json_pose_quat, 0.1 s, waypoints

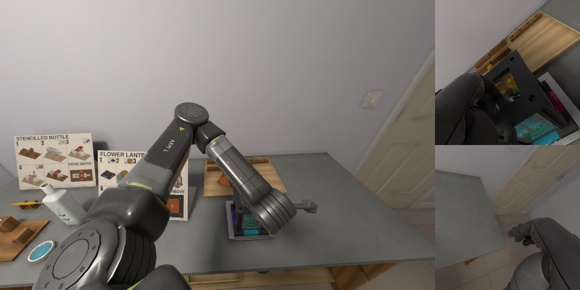R 418 -128 521, 0 0 -100, 100 0 0, 96, tips 15 -12 123, 21 106 124, 4 106 125, -13 107 122, -28 104 102. L 373 190 158, 4 7 -100, -69 -72 -8, 13, tips 17 -27 107, 17 -66 109, 6 -44 63, -10 -41 57, -21 -38 54. Base. Head 44 31. Camera 75 63 630, 59 59 -54, 70 -72 -3
{"right": {"position": [0.418, -0.128, 0.521], "rotation": [0.000, 0.707, 0.707, 0.002], "gripper": 0.096, "thumb": [0.015, -0.012, 0.123], "index": [0.021, 0.106, 0.124], "middle": [0.004, 0.106, 0.125], "ring": [-0.013, 0.107, 0.122], "little": [-0.028, 0.104, 0.102]}, "left": {"position": [0.373, 0.190, 0.158], "rotation": [0.039, -0.928, 0.371, -0.008], "gripper": 0.013, "thumb": [0.017, -0.027, 0.107], "index": [0.017, -0.066, 0.109], "middle": [0.006, -0.044, 0.063], "ring": [-0.010, -0.041, 0.057], "little": [-0.021, -0.038, 0.054]}, "base": [0.000, 0.000, 0.000], "head": [0.770, 0.549]}

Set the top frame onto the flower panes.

{"right": {"rotation": [0.000, 0.707, 0.707, -0.001]}, "left": {"position": [0.373, 0.190, 0.152], "rotation": [0.041, -0.928, 0.371, -0.009], "gripper": 0.000, "thumb": [0.018, -0.040, 0.101], "index": [0.020, -0.052, 0.101], "middle": [0.006, -0.044, 0.064], "little": [-0.020, -0.038, 0.054]}, "head": [0.759, 0.544]}
